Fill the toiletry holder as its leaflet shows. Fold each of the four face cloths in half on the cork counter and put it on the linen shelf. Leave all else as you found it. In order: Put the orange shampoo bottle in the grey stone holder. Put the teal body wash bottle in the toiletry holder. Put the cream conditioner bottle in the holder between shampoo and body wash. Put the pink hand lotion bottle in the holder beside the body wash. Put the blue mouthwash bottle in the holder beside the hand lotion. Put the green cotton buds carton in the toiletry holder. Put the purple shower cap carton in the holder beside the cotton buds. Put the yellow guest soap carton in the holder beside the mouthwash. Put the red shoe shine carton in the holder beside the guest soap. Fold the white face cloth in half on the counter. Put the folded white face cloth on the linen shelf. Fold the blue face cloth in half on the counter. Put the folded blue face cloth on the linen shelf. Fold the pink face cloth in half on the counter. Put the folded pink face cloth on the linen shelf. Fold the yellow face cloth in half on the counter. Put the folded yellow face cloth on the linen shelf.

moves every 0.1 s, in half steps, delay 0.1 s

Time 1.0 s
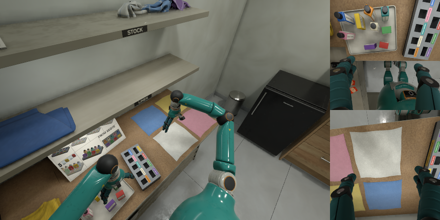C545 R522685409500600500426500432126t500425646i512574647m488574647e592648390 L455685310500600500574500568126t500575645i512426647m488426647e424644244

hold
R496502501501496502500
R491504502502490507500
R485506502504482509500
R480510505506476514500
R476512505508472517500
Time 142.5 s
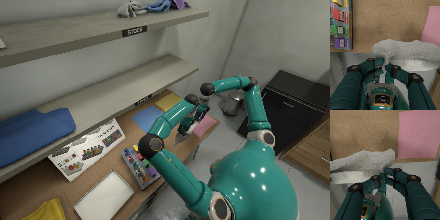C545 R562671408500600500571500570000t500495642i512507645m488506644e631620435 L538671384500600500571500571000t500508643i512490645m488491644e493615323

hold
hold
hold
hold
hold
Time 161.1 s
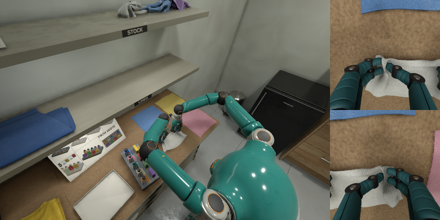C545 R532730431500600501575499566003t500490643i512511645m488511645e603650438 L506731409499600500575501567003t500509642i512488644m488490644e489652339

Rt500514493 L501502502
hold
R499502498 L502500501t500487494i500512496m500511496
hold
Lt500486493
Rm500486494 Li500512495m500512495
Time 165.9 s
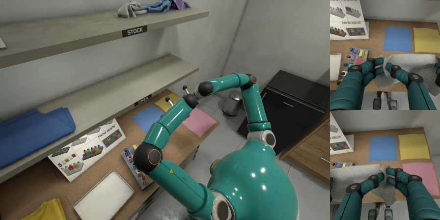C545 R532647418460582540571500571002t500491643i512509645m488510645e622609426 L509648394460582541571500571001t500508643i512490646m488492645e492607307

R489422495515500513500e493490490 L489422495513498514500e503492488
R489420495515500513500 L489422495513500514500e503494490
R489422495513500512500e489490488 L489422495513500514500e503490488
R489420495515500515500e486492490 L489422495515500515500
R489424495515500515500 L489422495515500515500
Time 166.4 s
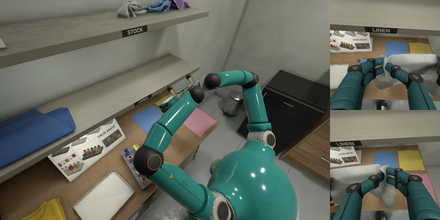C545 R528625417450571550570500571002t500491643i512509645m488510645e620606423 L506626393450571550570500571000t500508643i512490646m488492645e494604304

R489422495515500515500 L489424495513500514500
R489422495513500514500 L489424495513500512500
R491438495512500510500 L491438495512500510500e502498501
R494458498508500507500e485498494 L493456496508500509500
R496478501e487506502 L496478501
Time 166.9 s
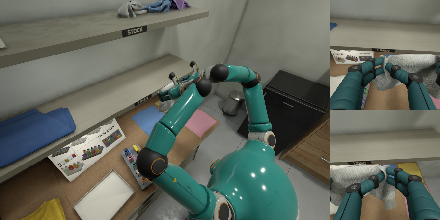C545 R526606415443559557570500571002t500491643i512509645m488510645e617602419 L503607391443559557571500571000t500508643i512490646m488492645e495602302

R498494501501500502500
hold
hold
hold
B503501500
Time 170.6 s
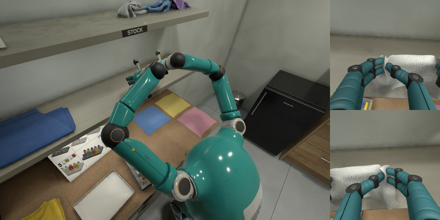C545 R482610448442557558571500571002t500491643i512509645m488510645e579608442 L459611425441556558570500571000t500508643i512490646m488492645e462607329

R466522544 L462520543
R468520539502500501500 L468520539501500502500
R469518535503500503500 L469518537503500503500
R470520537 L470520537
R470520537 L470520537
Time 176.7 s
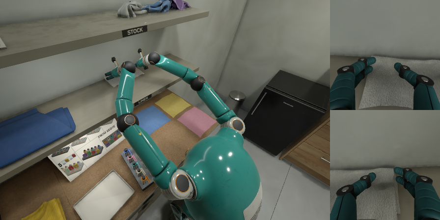C545 R455623488440553560571500571041t500471646i512528647m488530647e559622440 L425624457440553560570500571042t500529646i512472647m488467647e465620352

R555468445495500494500 L557468446495500496500
R558470444495500494500 L558472444495500494500
R555474445495500494500 L556474443495500494500
R555474445495500496500e546470505 L557472446495500496500
R556474443495500496500 L557472446495500496500
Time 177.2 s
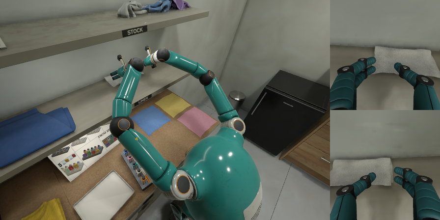C545 R470615473442558558571500571040t500471646i512528647m488528647e573614444 L440616443442558558570500571040t500529646i512472647m488471647e463612340

R557474446495500494500 L555474445495500494500
R544480456495500494500 L546478457495500494500
R529486471 L532486470
R515494485 L517494486
R506498495
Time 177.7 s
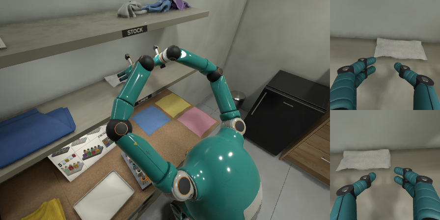C545 R483610462444561556571500571040t500471646i512528647m488528647e580610444 L452611431444561556570500571040t500529646i512472647m488471647e463608334

hold
hold
R515500490499500498500 L516502488498500499500
R534502475497500497500 L534504475497500497500e503488484
R555504460495500496500 L555504460495500494500e505484476
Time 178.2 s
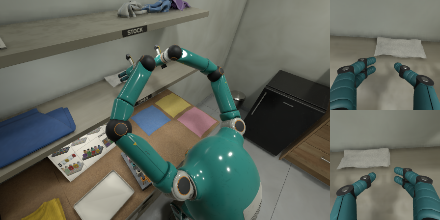C545 R485610460445562556571500571040t500471646i512528647m488528647e582609444 L455611429444562555570500571040t500529646i512472647m488471647e463607333

R571508450493500494500 L568506451495500494500
R576508447493500494500 L576506447493500494500
R576506445493500494500 L576506445493500494500
R576508445493500494500e550488500 L574508445493500494500
R576508445493500494500 L574508446493500494500
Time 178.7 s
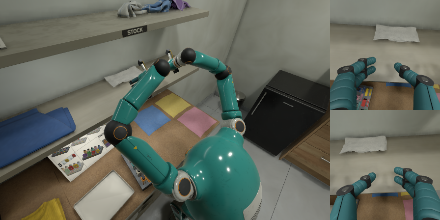C545 R504612446447567552571500571040t500471646i512528647m488528647e595608446 L474613416448567552571500571040t500529646i512472647m488471647e465603328

R576510447494500492500 L576508447493500494500
R575514449492500491500 L575514449492500493500
R572526452492500491500 L570528454492500491500e516484494
R567542457490500491500 L566544461490500491500
R555562470487500488500 L552562471487500488500
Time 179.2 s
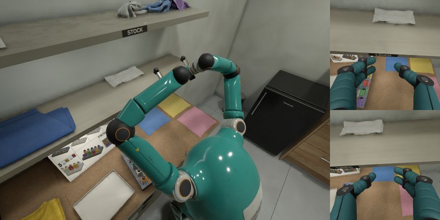C545 R525617432452573548571500571040t500471646i512528647m488528647e607608447 L494618402452573548570500571040t500529646i512472647m488471647e469599326

R540576483482500482500e528518512 L538576484484500483500
R526588495482500482500 L524588497482500482500
R516590501484500483500 L515590504482500482500
R513594504484500483500 L512592508484500485500
R511594505484500485500 L510592507485500485500e483530524
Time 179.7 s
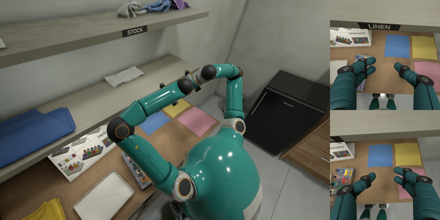C545 R534640429463585537570500571040t500471646i512528647m488528647e612615451 L502640399463586536570500571040t500529646i512472647m488471647e465605333

R511592505484500485500 L510594507485500485500e483532524
R513592506485500485500 L510592507486500483500e481538528
R510594507485500485500 L508592509486500483500e483542530
R506594508485500485500 L505592510485500485500
R504594509487500488500 L503594511487500488500
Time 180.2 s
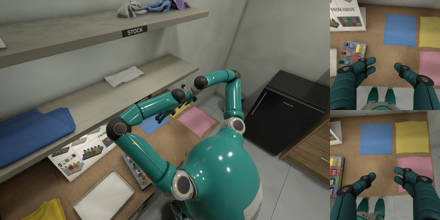C545 R537665430476594524571500571040t500471646i512528647m488528647e613624456 L505666401476594524570500571040t500529646i512472647m488471647e460615340

R501592511488500490500e498532514 L501594513489502488500
R498592514490500491500e494530513 L496594513491502489500
R494592513490500491500e487536515 L494592515491500489500
R494594515490500491500e482538513 L494594515490500491500
R493594517490500491500 L491594516490500491500
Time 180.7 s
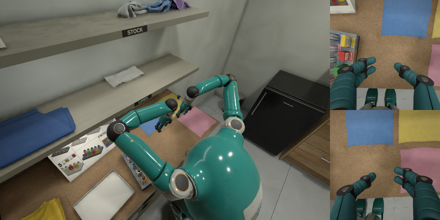C545 R537691433486598514571500571040t500471646i512528647m488528647e611634461 L505692404486598514571500571040t500529646i512472647m488471647e456630347

R491592516490500491500 L491590518491500489500
R488590519491500489500 L488588519491502489500e493552519
R480580527492502491500 L480580527492502491500
R471566535492502493500e470530510 L471566535493500494500
R465548542495500494500 L465548542495500494500
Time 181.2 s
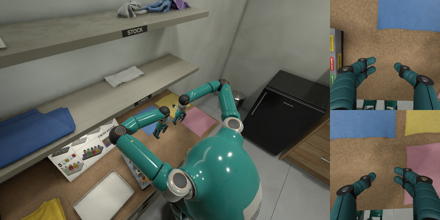C545 R533715439495600505571500570040t500471646i512528647m488528647e604645464 L501715410495600505571500570040t500529646i512472647m488471647e454644352

R462536545497500495500 L462538543497500495500
R460530545 L461530543497500497500
R457522548499500498500 L458522544496500499500
R457520548497500497500 L458520546497500497500
R458520546 L460520545
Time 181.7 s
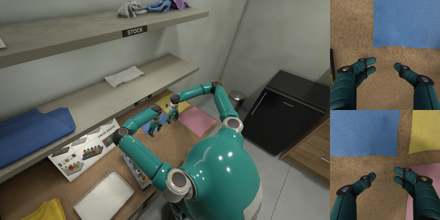C545 R522723452499600502571499570040t500471646i512528647m488528647e594651464 L490724422498600501571501570040t500529646i512472647m488471647e456652357

R464518537499502498500 L466516538499502498500
R476512526 L476512526
R487504515500500500500 L488506513
R496500505
hold
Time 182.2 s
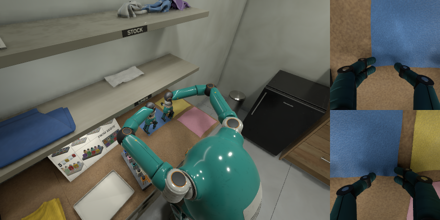C545 R515727459501600500572499570040t500471646i512528647m488528647e588654464 L484727429500600500572500569040t500529646i512472647m488471647e459655360

hold
R500504500 L500502500
R500506500 L500506500
R500510500 L500512500
R498514499 L500514500
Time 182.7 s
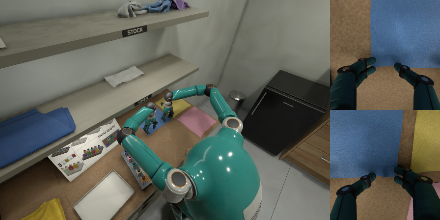C545 R515727459501600501572499570040t500471646i512528647m488528647e588654464 L484728429500600500572500569040t500529646i512472647m488471647e459656360

R499514498 L500512500
R501510498 L500510500
R502508501 L500510500
R500508500 L500508500
R500506500 L500506500
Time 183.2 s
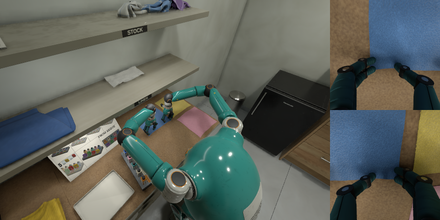C545 R515730459501600500572499570040t500471646i512528647m488528647e588656464 L484731429500600500572500569040t500529646i512472647m488471647e459657360

R500508500 L500506500
hold
Rt500499500
L500506500498500499500
hold
Rt500499500m500500499
Rt500501500m500499500 Lt500499500
Rt500504499i500497499m500496499 Lt500496499i500503499m500503499
Rt500506499i500495499m500494499 L502506501t500493498i500505499m500505499
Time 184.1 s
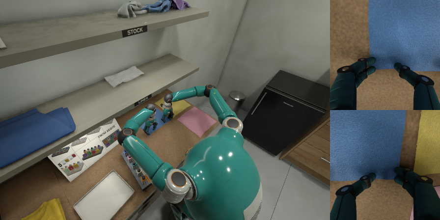C545 R515730459500600501572499570040t500471645i512528646m488528646e588656464 L484731429499600499572501570040t500529645i512472646m488472646e459658360

R498506499 L501506502
R498506499 L501504502t500495499
R498506499t500505499i500496500m500497500e496494499 L503504503t500497500i500504500m500504500
Rt500505499 L503504503i500504500
R500506500 L503504503t500497500i500505500
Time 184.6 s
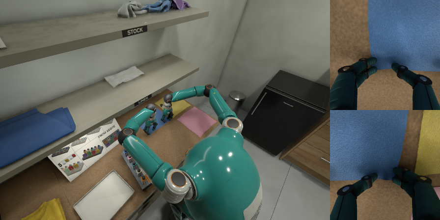C545 R514731458500600501572499570031t500475644i512524646m488523646e587655464 L484731429499600499572501570030t500523644i512475646m488476646e459658361

R500506500i500496500m500498500 L505504506m500503500
R499506498t500504500m500497500 Lt500497500i500505500m500503500
R497506497 L503504503i500505499m500504499
Ri500495499 L503504503t500497499i500505499
R499506498t500503499m500497499 L503504503i500505499m500504499
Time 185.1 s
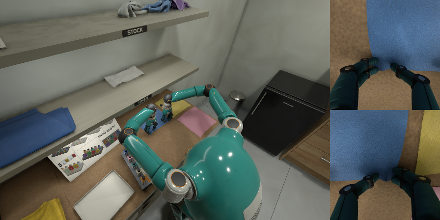C545 R514731458501600501572499569026t500479644i512523646m488521646e586655464 L485731430499600499572501570023t500520644i512479646m488479645e460658361

R499506498t500503499i500495499m500497499 L503504503
R499506498 Lt500498500m500502500
R499506498 L503502503
R499504498t500502500m500498500 Li500503500
R497504497 L503504503t500498500i500503500m500502500
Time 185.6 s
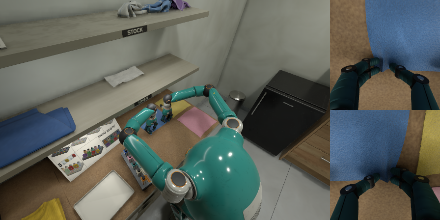C545 R513731458501600501572499569021t500481644i512520645m488519645e586655463 L485732430499600499572501570019t500517644i512481645m488481645e460658362

L503504503i500503500
R497504497t500502500i500497500m500498500 L503504503m500502500
L503504503t500499500i500504500m500502500
R497504497i500497500m500498500 L503504503t500499500m500502500
Rt500501500i500497500m500498500 L503504503t500499500m500502500
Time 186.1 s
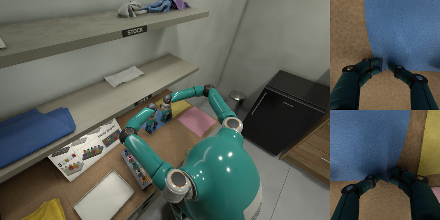C545 R513731457501600501572499569017t500484644i512519645m488518645e585655463 L486731431499600499572501570016t500516644i512482646m488483645e461658362

R497504497t500501500m500498500 L505504504t500498500i500504500m500502500
Ri500497500m500497500 Lm500502500
R497506497t500501500 L503504503i500504499m500502500
R497506497i500497500 L503504503t500499500i500504499m500502500
L503504503t500499500i500504499m500502500
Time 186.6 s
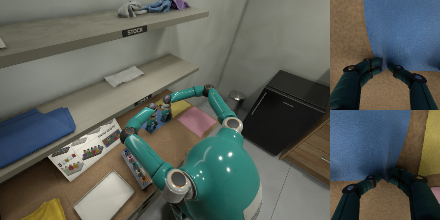C545 R513731457501600501572499569015t500485643i512518646m488516646e585655463 L486732431499600499572501570012t500514644i512484645m488485645e461658363

R497506497t500501500 Lt500499500
Ri500496499m500497499 Lt500499500i500503500m500502500
Lt500499500i500503500m500502500
Rt500503499i500495499m500496499 Lt500497499i500504499m500504499
R499504498t500509497i500491498m500492498 L501504502t500490496i500509497m500509497
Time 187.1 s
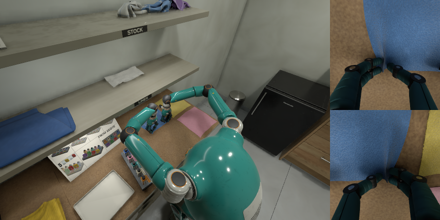C545 R512731457501600501572499569011t500487643i512516645m488514645e584655463 L486732432499600499572501570008t500512643i512487645m488486645e461658363

R497504497t500515493i500486495m500487495 L503502503t500484493i500514495m500514495
Rt500514494i500487496m500488496 Lt500486493
R497500497t500510496i500489497m500490497 L501500502t500488494i500511496m500511496
L501500502
R499500498t500510495i500490496m500490496 L501500502t500488494
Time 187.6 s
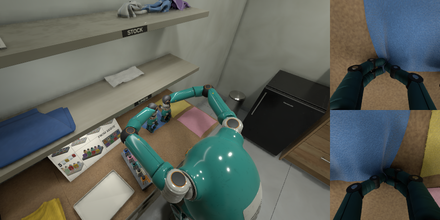C545 R512731456501600501572499570000t500494641i512508644m488507644e584655463 L487732432499600499572501570000t500506642i512492644m488492644e462659363

R498500499t500512495i500490496m500490496 L501498502i500511496
R498498499 Lt500487494m500510496
Ri500489496m500490496 L500498500
Rt500512494m500489496 Li500511495m500511495
Ri500488495m500488495 Lt500486493i500512495
Rt500513493i500488495
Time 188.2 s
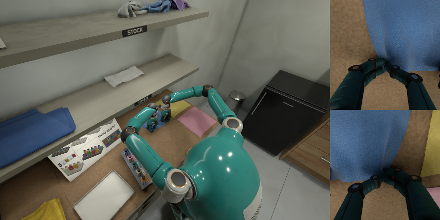C545 R511731456501600501572499570000t500494642i512508645m488507645e584655463 L487731432500600499572501570000t500506643i512492645m488492644e462658363

Rm500488495
R502496499i500488495 L501496498m500512495
R502490499 L502490499
R503482497 L504482495
R506478493499500502500t500514493 L507478492i500513495
R513476485 L513476485502500499500
R519478476i500487495 L521476477
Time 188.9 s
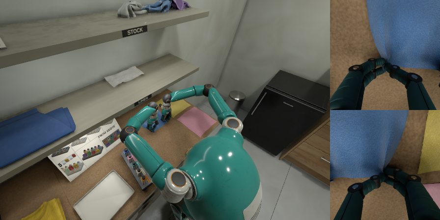C545 R513727455500600500572500570000t500494642i512507645m488506645e586653463 L488727431500600500572501570000t500506643i512493645m488493645e460655362

R528478469i500487494m500487494 L528478469t500485492i500513494m500512495
R531478463 L534478462
R534478460498500499500t500515492 L534478460
R534478460 L534478460
R534480460 L534480460m500512494e496476491
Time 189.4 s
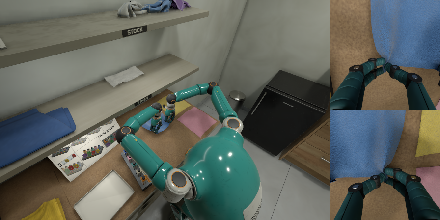C545 R521720445500600500572500570000t500494643i512507645m488506645e593649464 L496721422500600501572500570000t500506643i512493645m488493645e457650357

R534478460i500487494 L534478460
R534476460 L532476461
R532474461 L532474461
R532464461e516474496 L533464464
R531456463e519468493 L533456464e502480494
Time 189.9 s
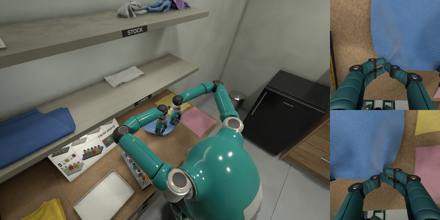C545 R530714434500600500572500570000t500494643i512507645m488506645e599644464 L506714411500600500572500570000t500506643i512493645m488493645e456644354

R531450463 L531452463e501468490
R531450465 L530450463
R528444467 L528444467
R528446467 L528446467
R527446466 L528446467
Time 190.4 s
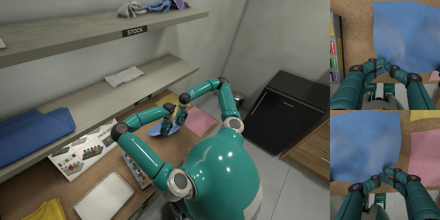C545 R539700425500600500572500570000t500494643i512507645m488506645e604636462 L514701401500600501572499570000t500506643i512493645m488493645e457635352

R528446467 L530446467
R528446467 L528446467
R528446467e512468487 L528446467
R528446467e515466485 L528446467
R528446467e515468485 L528448467
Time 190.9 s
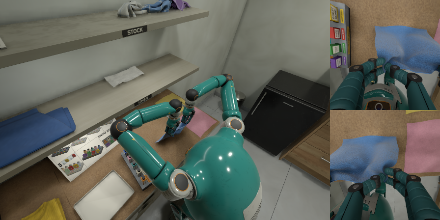C545 R546685416500600500572500570000t500494643i512507645m488506645e608628458 L522686392500600500572499570000t500506643i512493645m488493645e460625349

R528448467 L530448467
R528450467 L530448469
R522458473 L522456473
R516468482 L516470480
R507484492 L509486490
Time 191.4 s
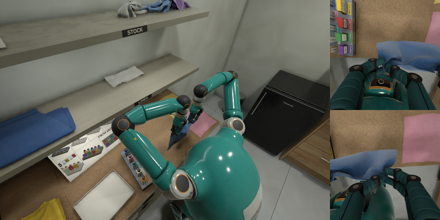C545 R554672407500600500572500570000t500494643i512507645m488506645e611622455 L529673384500600500572499570000t500506643i512493645m488493645e463618347

L502496499
R500500500
hold
hold
hold
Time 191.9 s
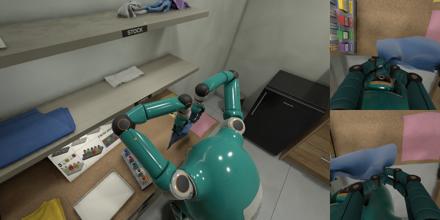C545 R554671407500600500572500570000t500494643i512507645m488506645e611621455 L530671383501600500572500570000t500506643i512493645m488493645e464617347

hold
hold
hold
hold
hold
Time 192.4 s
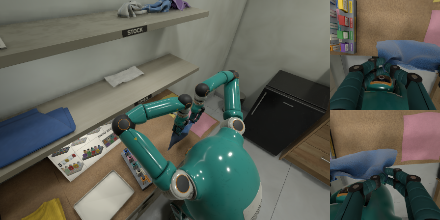C545 R554671407500600500572500570000t500494643i512507645m488506645e611621455 L530671383501600500572500570000t500506643i512493645m488493645e464617347

hold
hold
hold
hold
hold
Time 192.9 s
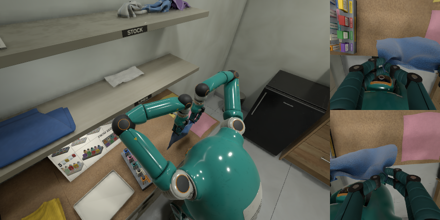C545 R554671407500600500572500570000t500494643i512507645m488506645e611621455 L530671383501600500572500570000t500506643i512493645m488493645e464617347

R498508501 L498508499
R495518503 L496516501e499500498
R492526506 L492526506
R489530509500498500500 L488530511500498500500
R483532516 L483532516
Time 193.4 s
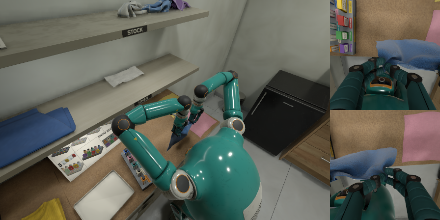C545 R553675408500600500572500570000t500494643i512507645m488506645e609623456 L529676384501600500571500570000t500506643i512493645m488493645e462619347

R477530521 L480530519
R476526524 L476526524
R476522526 L474522526
R473520528e493508504 L474520526
R473522528 L473522528
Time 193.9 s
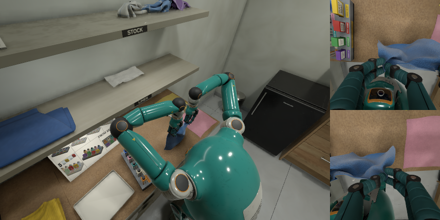C545 R547682414500600499571500570000t500494643i512507645m488506645e607628458 L522683390501600500571500570000t500506643i512493645m488493645e459625348

R474522526 L473522528
R474522526 L474522526
R474522526501500502500 L474522526501500502500
R476522526 L474522526
R476524526502500501500 L476524526501500502500
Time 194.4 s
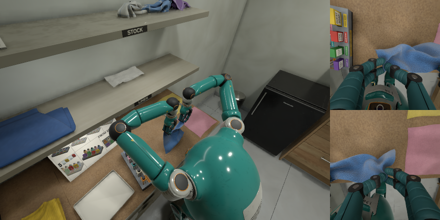C545 R539688421500600500571500570000t500494643i512507645m488506645e603632460 L515689397500600500571500570000t500506643i512493645m488493645e457630349

R474524526504500501500 L476524526
R476524526 L476524526502500501500
R476524526501500502500 L474524526504500501500e496512501
R476524526501500502500 L474524526e496512501
R474524526 L476522524e499510504
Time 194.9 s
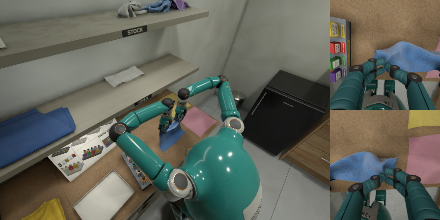C545 R532695428499600501571500570000t500494643i512507645m488506645e600636461 L508695404499600502571500570000t500506643i512493645m488493645e456635350

R474524524501500502500 L476524524501500502500e498514506
R476524524 L476524526e498514506
R476524526503500503500 L474524526503500503500e496518505
R476524526505500504500 L474524524503500503500e495514503
R476524526505500504500 L474524526505500504500
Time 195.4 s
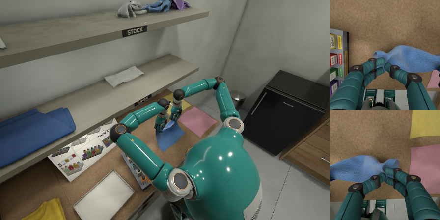C545 R526702435497600503571500570000t500494643i512507645m488506645e596639462 L501702411497600503571500570000t500506643i512493645m488493645e456639351

R474524524503500505500 L476524526505500504500
R474526524503500505500 L476526524503500503500
R476524526505500504500 L476524524503500505500
R476524526505500504500e485506500 L476524524505500506500
R476524524503500503500 L476524526
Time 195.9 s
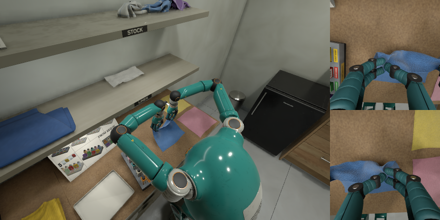C545 R519708442494600507571500570000t500494643i512507645m488506645e592643463 L495709418493600507571500570000t500506643i512493645m488493645e456643353

R476524524503500505500 L474526526503500503500
R476524524503500505500 L474524524505500504500
R480518519503500503500 L482520520
R486514513 L488512513
R493508508502500501500 L494506507501500502500
